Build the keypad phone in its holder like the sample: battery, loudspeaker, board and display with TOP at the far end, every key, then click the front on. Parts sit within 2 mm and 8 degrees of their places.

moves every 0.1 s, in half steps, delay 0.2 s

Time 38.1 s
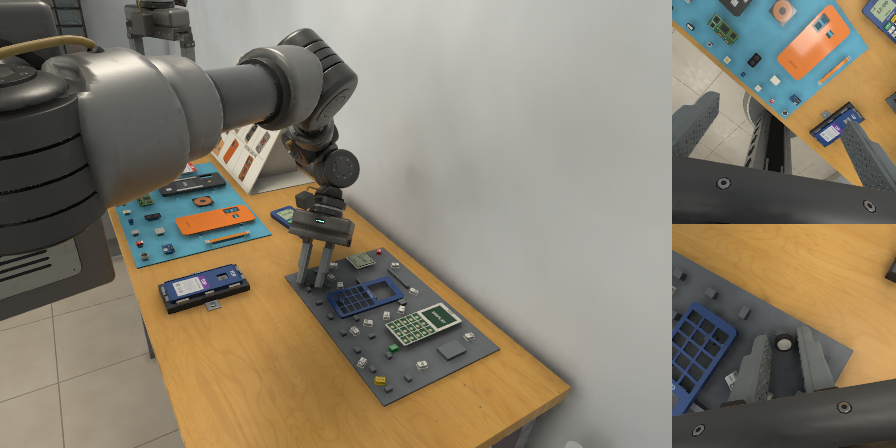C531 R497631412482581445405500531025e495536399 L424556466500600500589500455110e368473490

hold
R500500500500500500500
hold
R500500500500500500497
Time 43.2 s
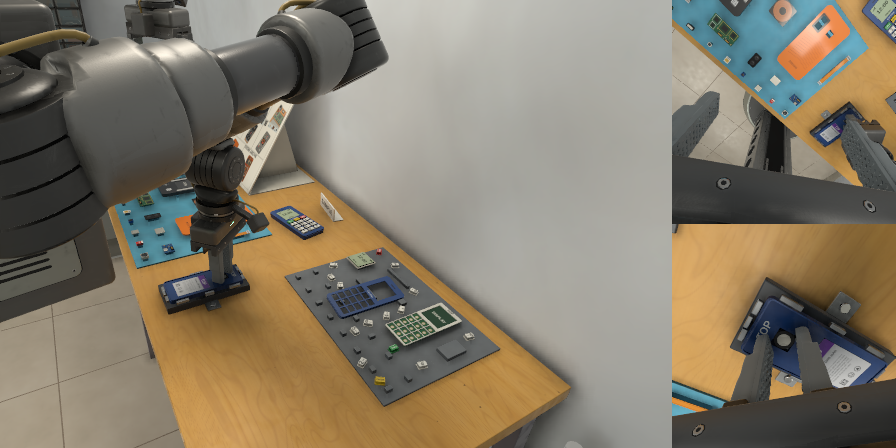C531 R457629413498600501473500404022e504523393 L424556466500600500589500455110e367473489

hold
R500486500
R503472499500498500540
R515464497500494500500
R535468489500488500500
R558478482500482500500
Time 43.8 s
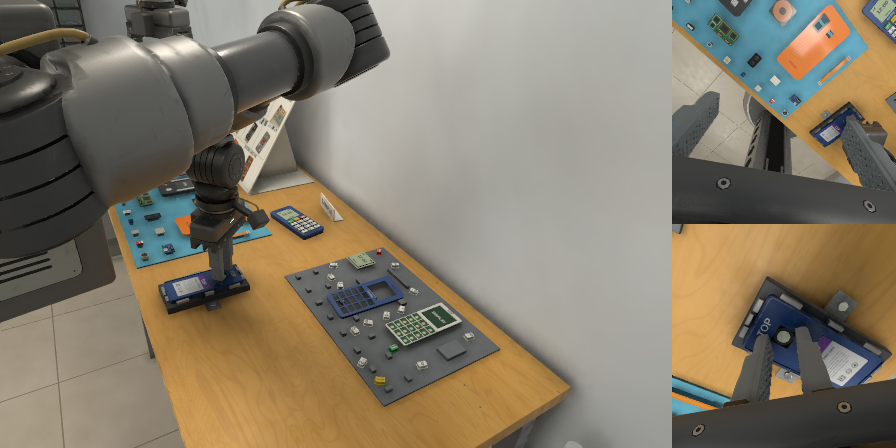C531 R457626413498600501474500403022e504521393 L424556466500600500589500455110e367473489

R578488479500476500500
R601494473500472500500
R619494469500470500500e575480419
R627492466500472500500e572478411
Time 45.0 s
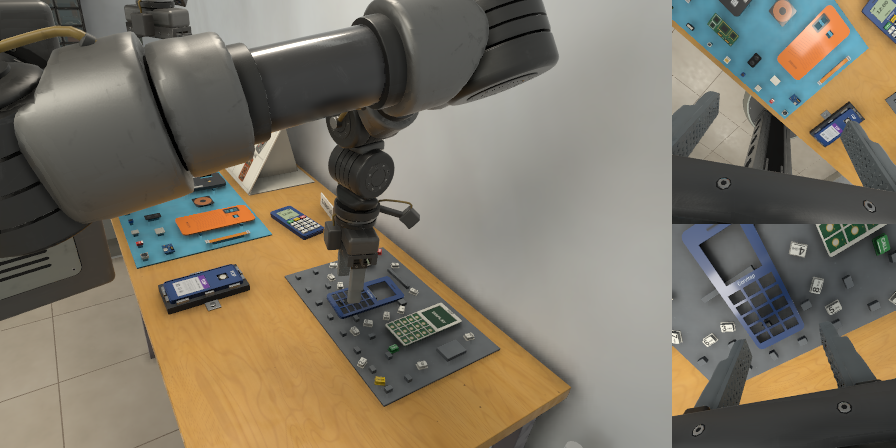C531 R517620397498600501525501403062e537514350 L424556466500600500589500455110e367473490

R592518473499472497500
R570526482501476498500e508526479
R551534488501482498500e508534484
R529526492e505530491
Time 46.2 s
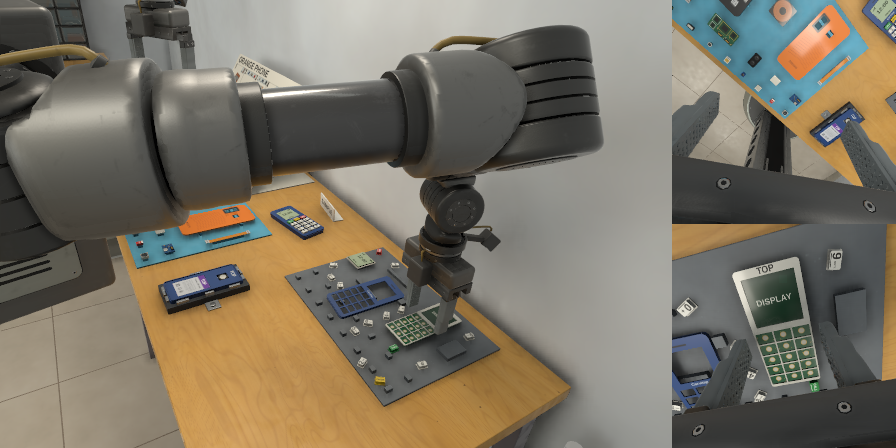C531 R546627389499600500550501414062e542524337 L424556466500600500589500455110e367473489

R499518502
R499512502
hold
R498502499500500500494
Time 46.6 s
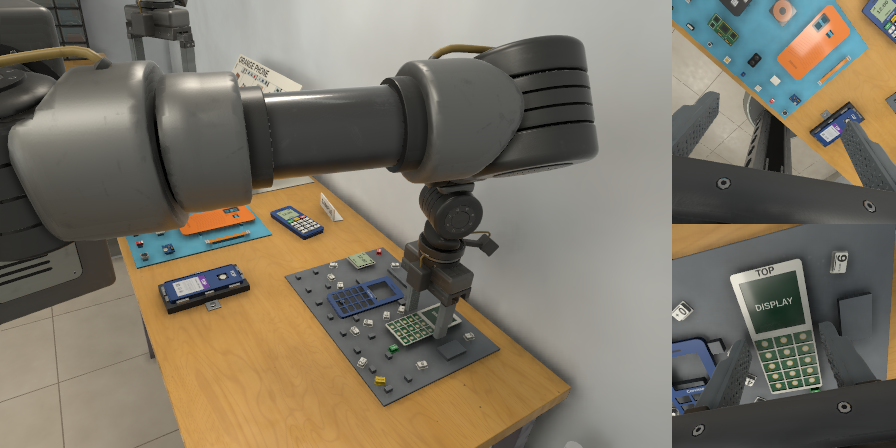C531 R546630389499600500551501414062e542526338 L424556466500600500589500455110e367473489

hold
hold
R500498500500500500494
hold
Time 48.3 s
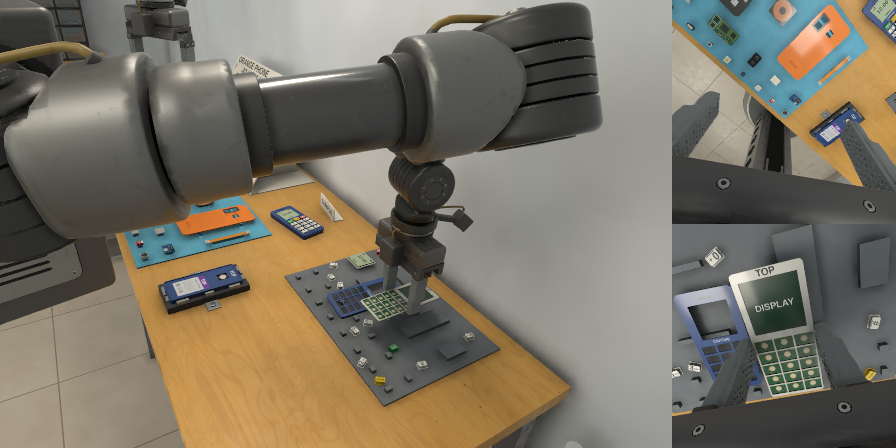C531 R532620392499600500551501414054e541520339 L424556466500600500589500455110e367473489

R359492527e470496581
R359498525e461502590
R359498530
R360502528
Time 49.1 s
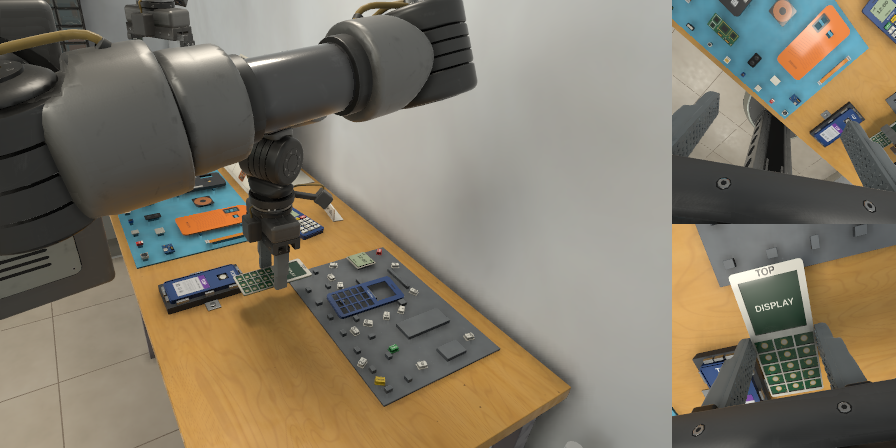C531 R478620403499600500551500414054e526521372 L424556466500600500589500455110e368473490

R398506520
R423514515
R445526510
R473530504
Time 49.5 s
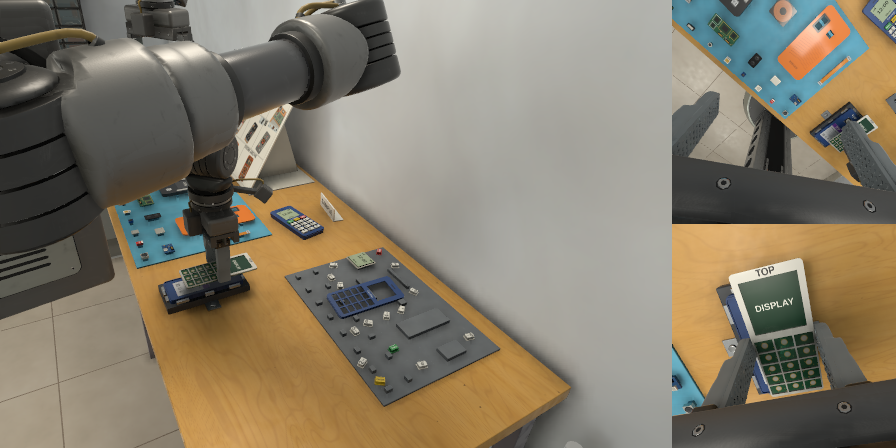C531 R455621407500600500551500414054e509524390 L424556466500600500589500455110e368473490

R490526502
R500514500
hold
hold
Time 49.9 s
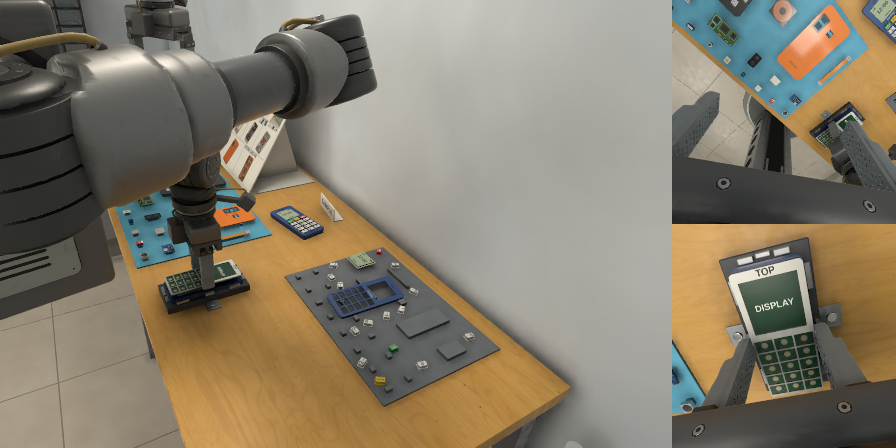C531 R449626408499600500551500414054e502529395 L424556466500600500589500455110e368473490

hold
R500502500503500504500
R498504499504500506500
R498506499504500506500
R498504499
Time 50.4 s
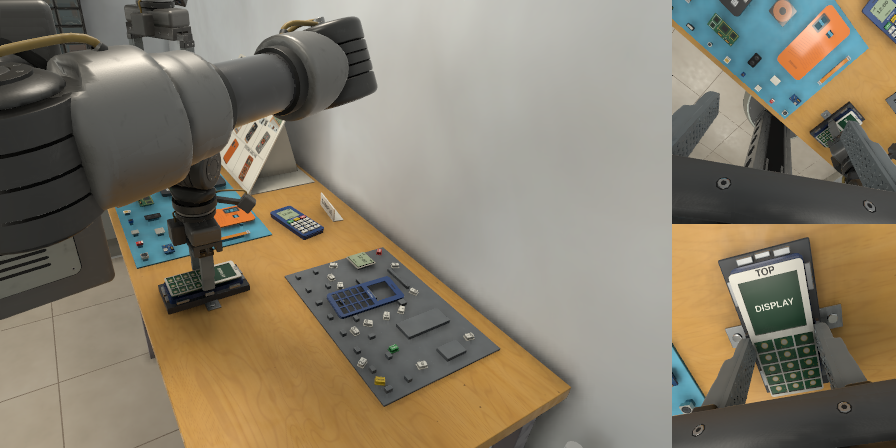C531 R449627408499600501551501414054e503530395 L424556466500600500589500455110e368473490

hold
hold
R503500499
hold
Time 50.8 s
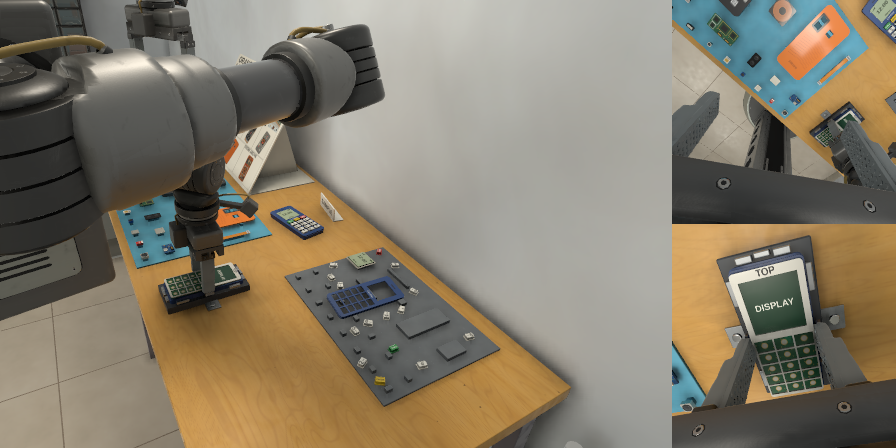C531 R449628408496600502551504414054e505532393 L424556466500600500589500455110e368473490

R504502497498500499500
R501502498497500496500
R500502500497500496500
R500502500497500496500
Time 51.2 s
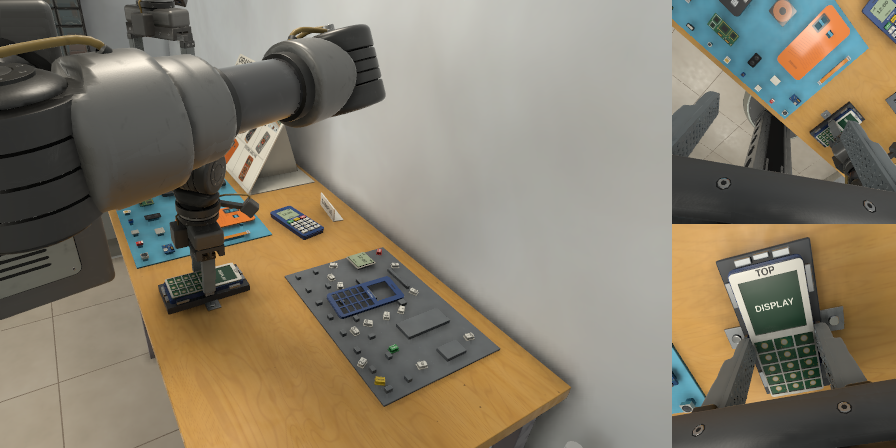C531 R450628408496600502551504414054e505532393 L424556466500600500589500455110e368473490

hold
R498500499498500499510
R500500500500500500504
hold
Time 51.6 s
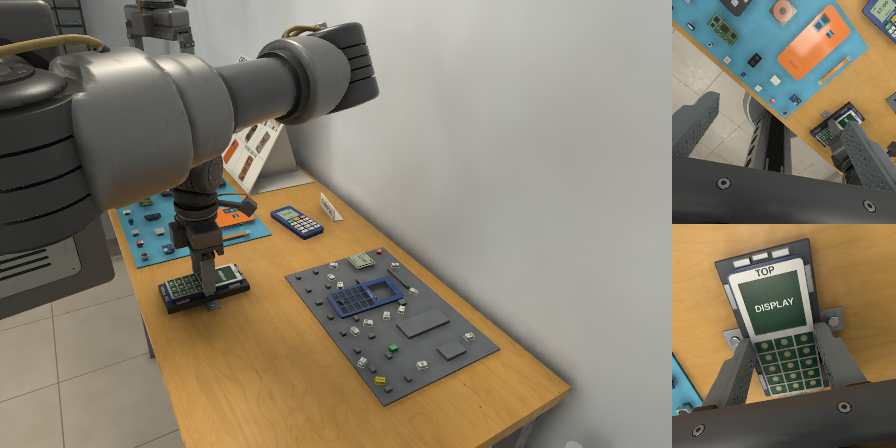C531 R450628408499600500552501414054e503531395 L424556466500600500589500455110e368473490

R500500500
hold
hold
R500490500
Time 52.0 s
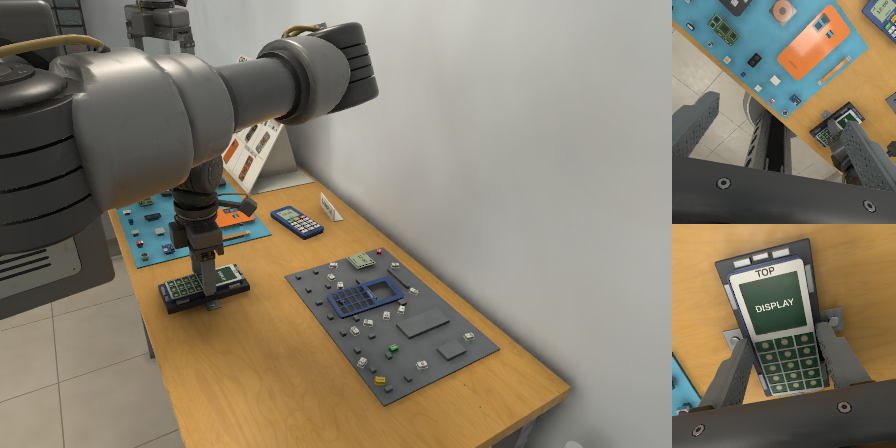C531 R450628408499600500552501414058e503531395 L424556466500600500589500455110e368473490

R501484498500500500494
R504486493
R507494486500500500494
R511500483
R511502483501500498494
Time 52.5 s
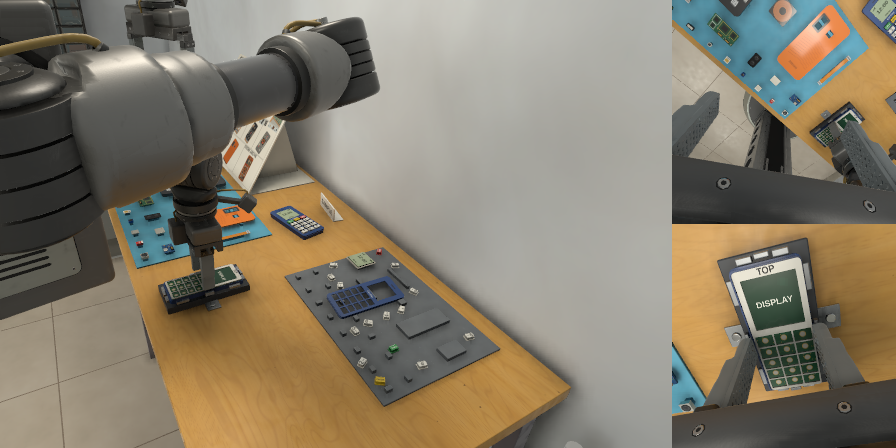C531 R450626408499600500552501414052e503530394 L424556466500600500589500455110e368473490

R511502483
R510500485498500499494
R505500489
R503500495500500500494
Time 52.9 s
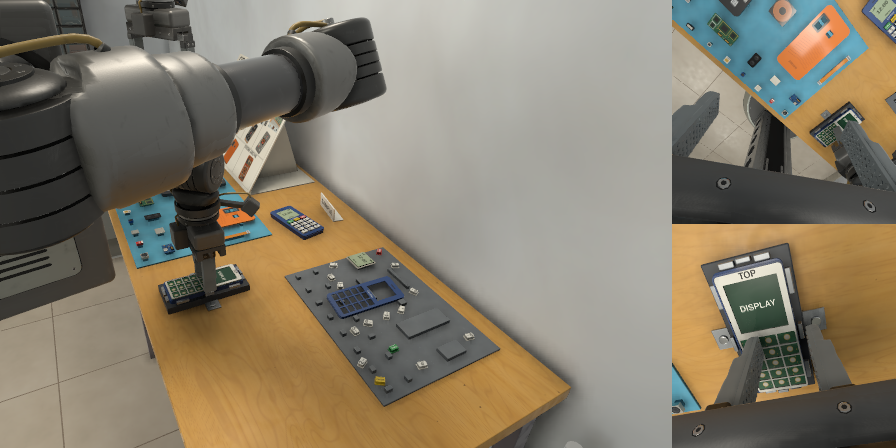C531 R452626405499600501552501414040e505530393 L424556466500600500589500455110e368473490

hold
R500500500500500500494
hold
R500500500500500500494
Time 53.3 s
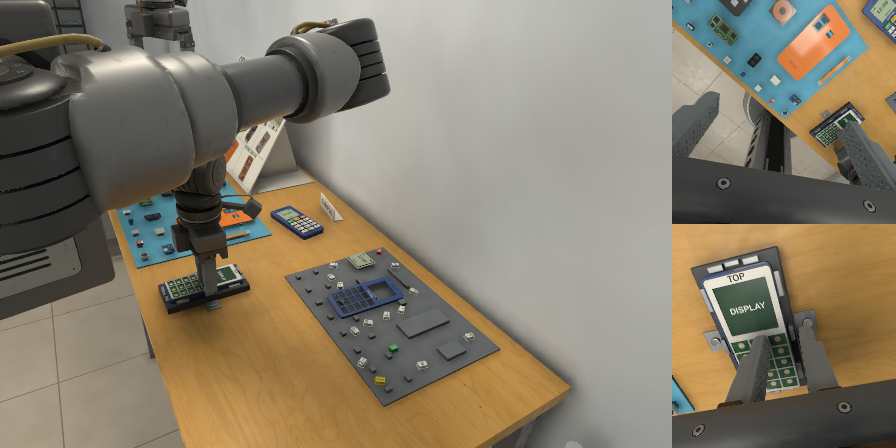C531 R453626403499600500552500414028e506530392 L424556466500600500589500455110e368473490

hold
R500498500500500500494
hold
R500500500500500500497
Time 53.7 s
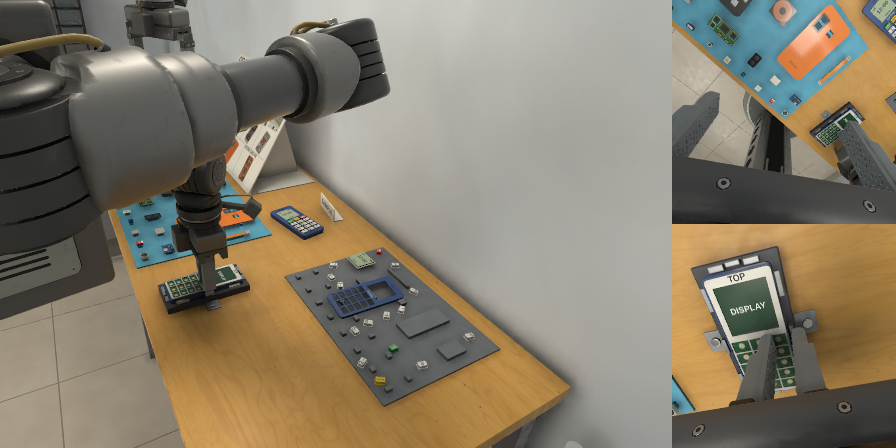C531 R453626403499600500552500414016e506530392 L424556466500600500589500455110e368473490

hold
R500500500500500500497
R500502500
R500506500
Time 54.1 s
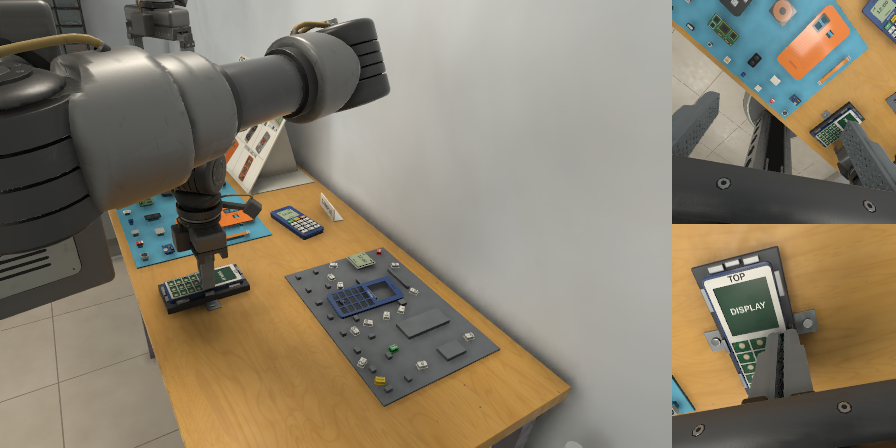C531 R453626403499600500552500414003e506530392 L424556466500600500589500455110e368473490

R498508499
R500508500
hold
hold
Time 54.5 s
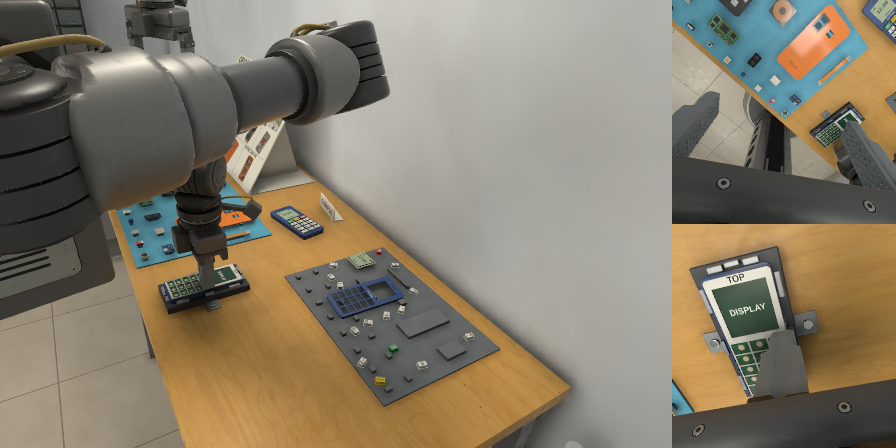C531 R453627403499600500552500414000e506531392 L424556466500600500589500455110e368473490

R500500500
hold
R497500501
hold
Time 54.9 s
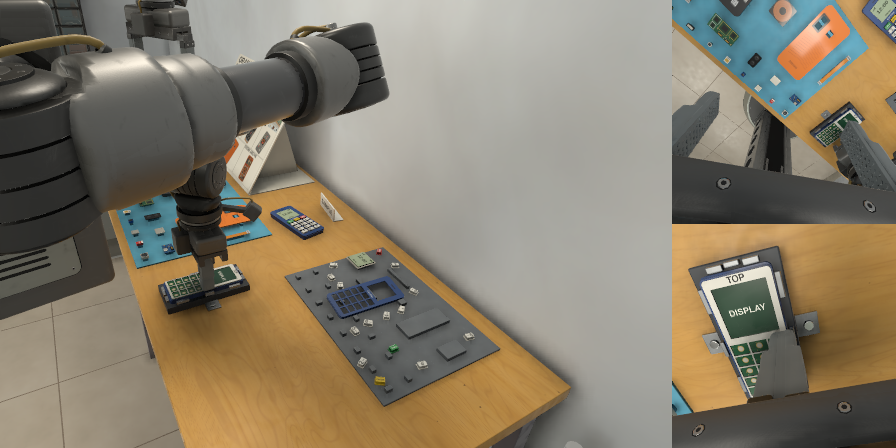C531 R452628403499600500552500414000e506531392 L424556466500600500589500455110e368473490

R497500501
R499498502
R500490500
R500478500500500500526
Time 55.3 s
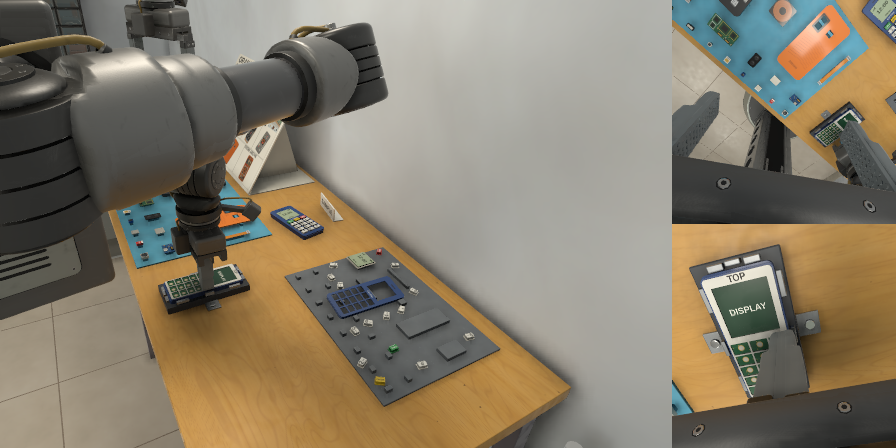C531 R452628404499600500552500414000e506531393 L424556466500600500589500455110e368473490

R500470500
R500468500
R500478500
hold
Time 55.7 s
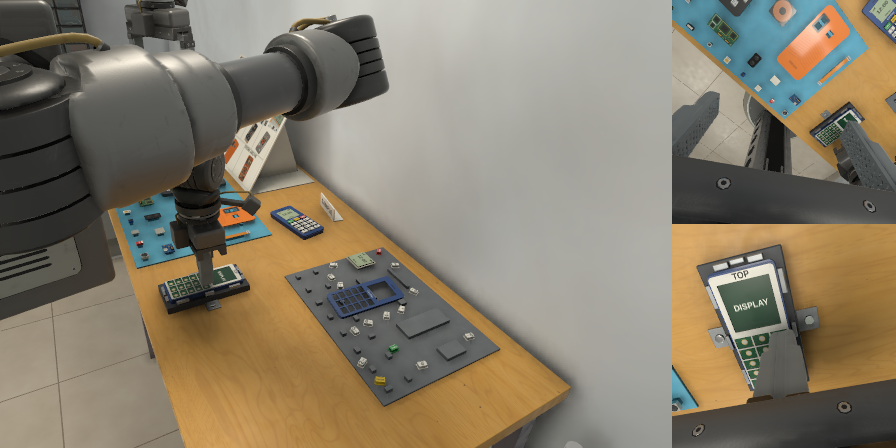C531 R452624404499600500552500414004e506528393 L424556466500600500589500455110e368473490

hold
hold
hold
hold
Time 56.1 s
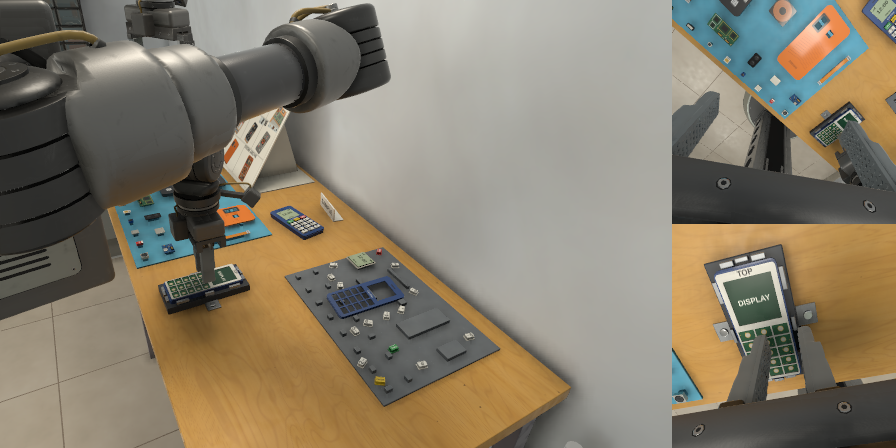C531 R452621404499600500552500414026e506526392 L424556466500600500589500455110e368473490

R515500505500500500521
R532500512e520492483
R556500522e535486471
R572498530
R594492541
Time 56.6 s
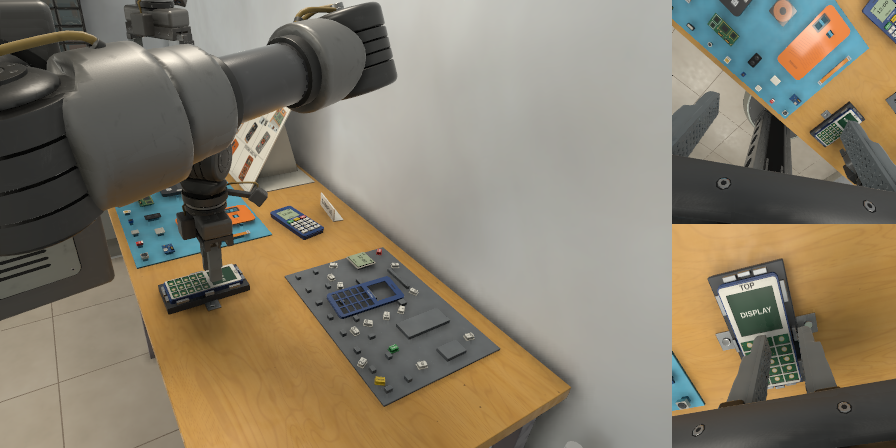C531 R456621405499600500552500414032e508525391 L424556466500600500589500455110e368473490

R607492545
R617492548501502498500
R617494548
R616498550e527490469
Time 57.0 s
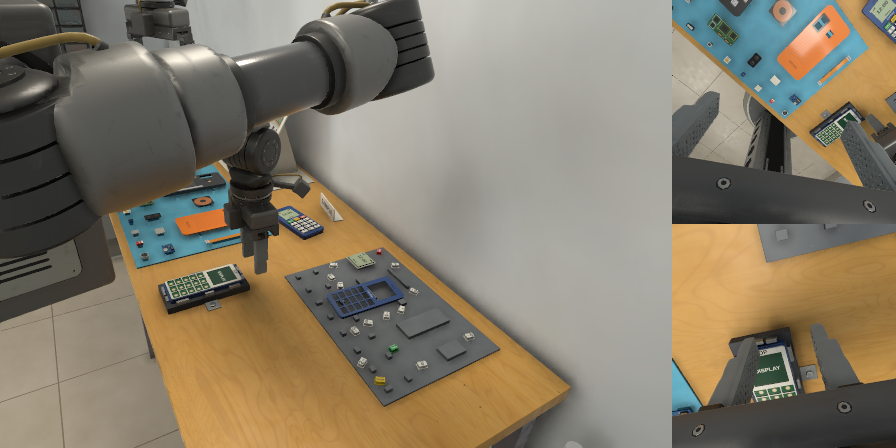C531 R475620414499600500552500414047e517523382 L424556466500600500589500455110e367473489

R618502551e517494480
R616506550e511498488
R612510548e504508497
R602514543e497512505
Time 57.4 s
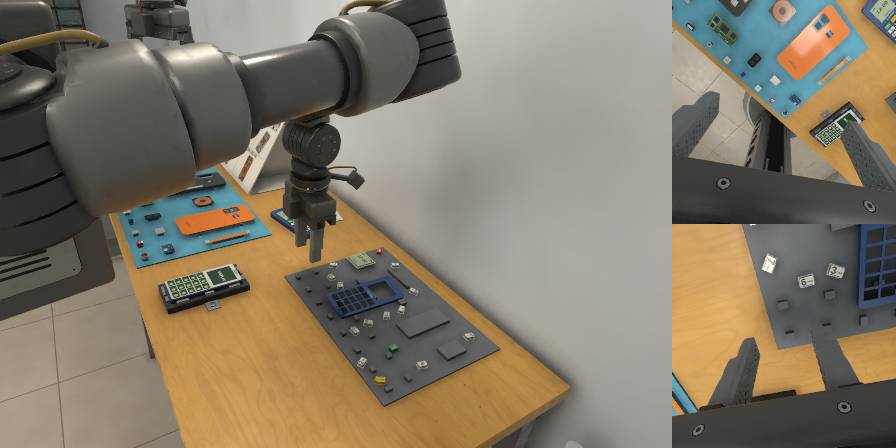C531 R498620424499600500551500414047e523521376 L424556466500600500589500455110e367473490

R587518537
R562528527
R544534520
R523526512
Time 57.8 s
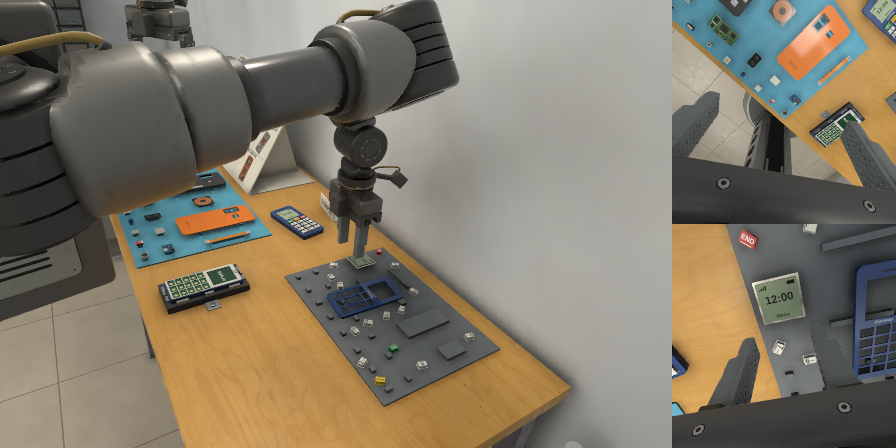C531 R517623432499600500551500414047e522523377 L424556466500600500589500455110e368473490

hold
R500502500502502501500
hold
hold
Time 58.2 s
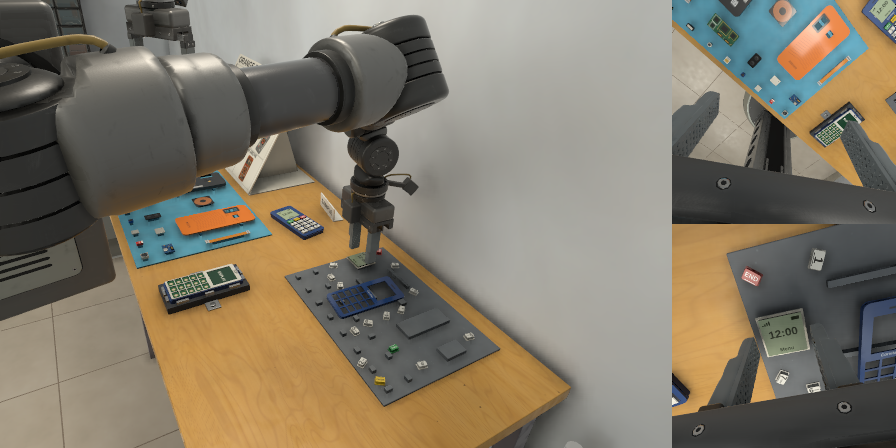C531 R522627434500600500551500414047e520528379 L424556466500600500589500455110e368473490

R500510500
R500518500
R500518500
R500510500
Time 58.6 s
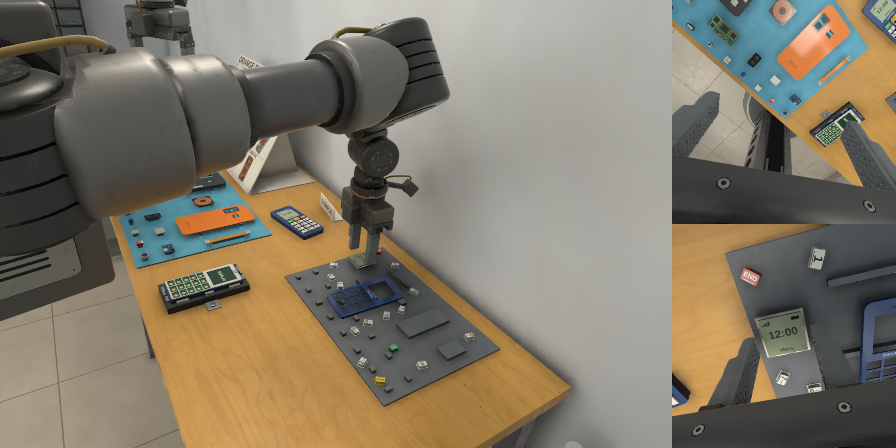C531 R522628434499600500550501414047e521528379 L424556466500600500589500455110e368473490

R500506500
R498502499498500499494
hold
hold
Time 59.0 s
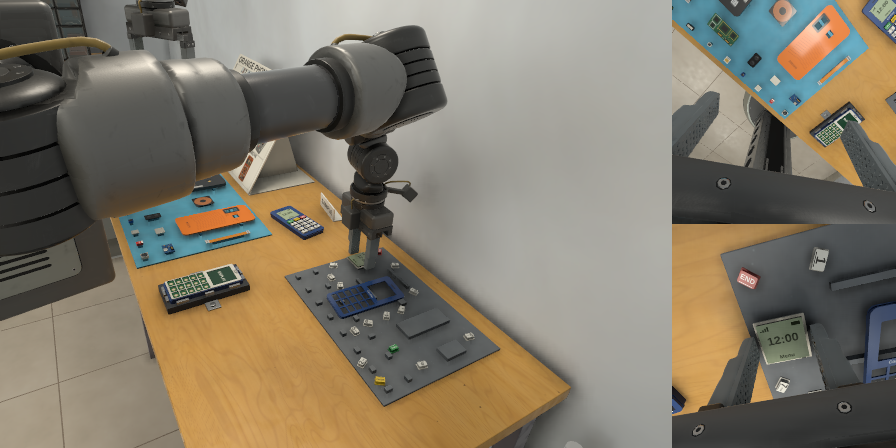C531 R522631434499600500550501414047e521530379 L424556466500600500589500455110e368473490

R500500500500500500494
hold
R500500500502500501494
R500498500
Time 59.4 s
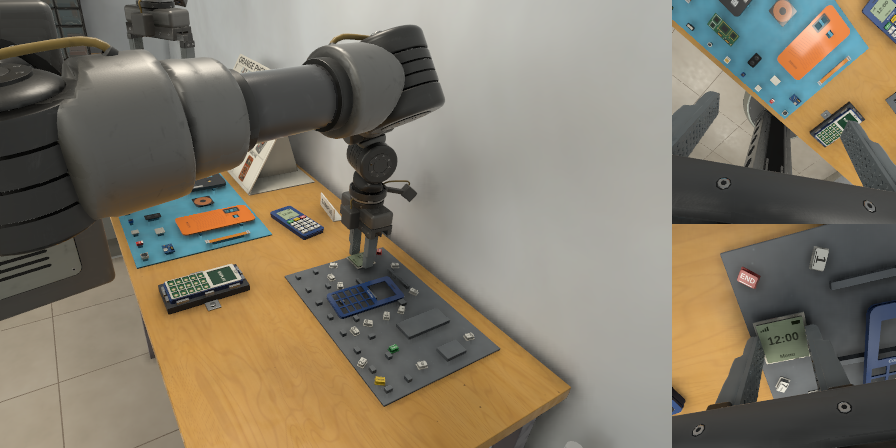C531 R521630434500600500550500414038e520530380 L424556466500600500589500455110e368473490

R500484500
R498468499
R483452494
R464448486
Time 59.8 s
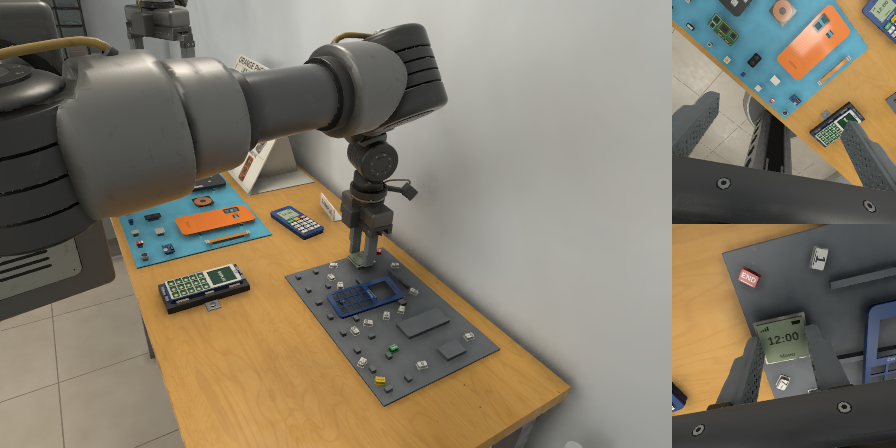C531 R521629434499600500550501414038e521530379 L424556466500600500589500455110e368473490

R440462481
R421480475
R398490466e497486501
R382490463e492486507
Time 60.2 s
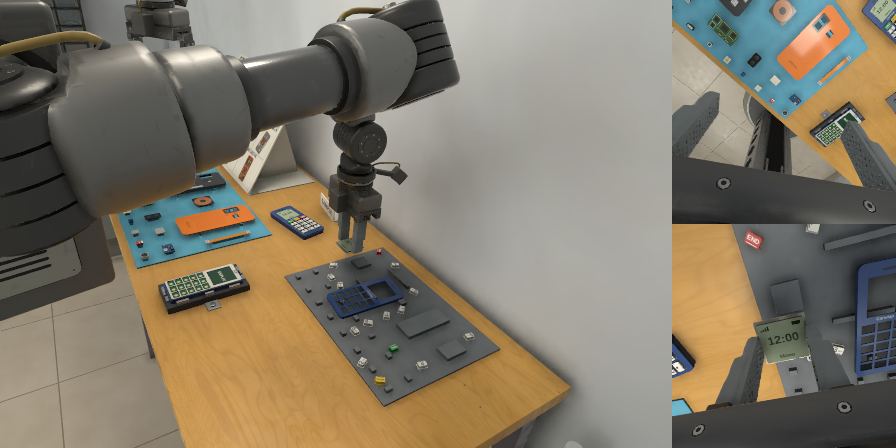C531 R513620431500600501550501413038e522523377 L424556466500600500589500455110e368473490

R369494458498498499500
R367498457
R367504457
R371508457
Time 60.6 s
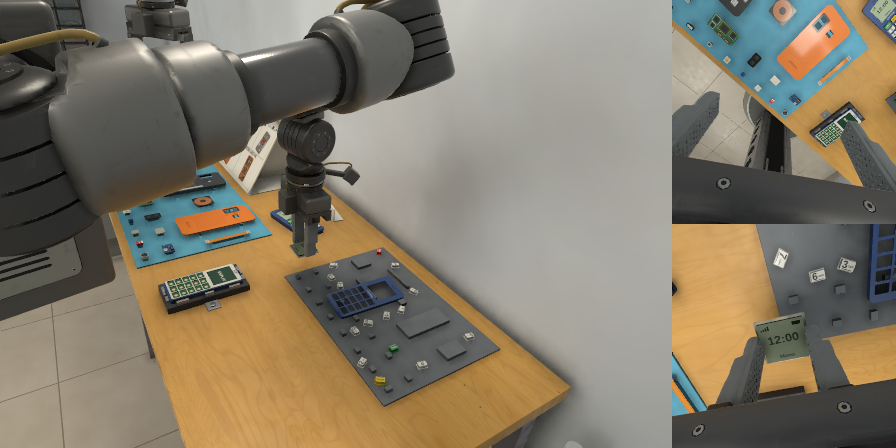C531 R490619423500600500551500414038e521521378 L424556466500600500589500455110e368473490

R385510462e454510546
R402510468
R429514477
R448524483
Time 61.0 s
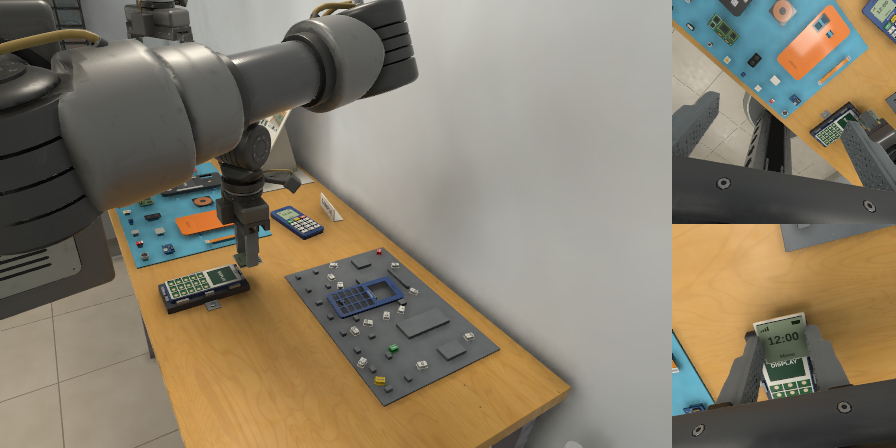C531 R466620416500600500551500414038e513523386 L424556466500600500589500455110e368473490

R473528491
R491524495
R500514500
hold
